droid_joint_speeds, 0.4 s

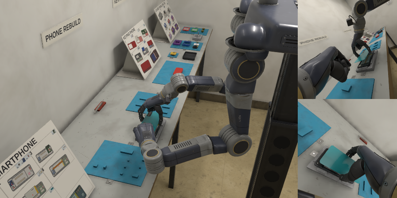R joints -31 4 -6 96 -22 -70 38, 433 -23 56, 1 0 -100, 100 0 1, 72, tips 15 2 124, 24 90 125, 7 90 125, -10 43 56, -22 41 51. L joints 18 -1 14 80 84 -92 -101, 410 146 92, 35 -64 -68, -32 60 -73, 0, tips 21 -44 80, 18 -48 124, 6 -43 74, -10 -40 66, -22 -39 60. Torso joints 689. Base. Camera 120 1131 849, 24 -84 -49, -96 -28 2

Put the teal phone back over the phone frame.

[-0.04, 0.00, -0.04, -0.07, -0.05, 0.02, 0.11, 0.40, 0.000, 0.000, 0.000, 0.000, 0.000, 0.000, 0.000, 0.000, 0.000, 0.000, 0.000, 0.000, 0.000, 0.000, 0.000, 0.00, 0.00, 0.00, 0.00, 0.00, 0.00, 0.00, 1.00, 0.000, 0.000, 0.000, 0.000, 0.000, 0.000, 0.000, 0.000, 0.000, 0.000, 0.000, 0.000, 0.000, 0.000, 0.000, 0.000, 0.000, 0.000, 0.000]
